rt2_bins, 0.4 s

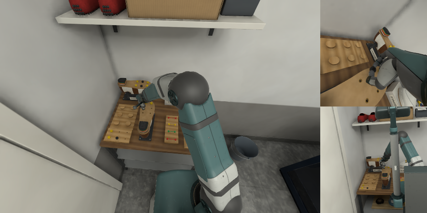R 552 357 156, 0 0 -100, 82 57 0, 7, tips 18 31 107, 18 61 108, 7 44 63. Base. Head 5 50. Camera 17 180 813, 64 6 -77, 9 -100 0

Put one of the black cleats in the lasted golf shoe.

0 137 121 125 129 128 123 255 128 128 128 128 128 128 128 128 128 128 128 128 128 128
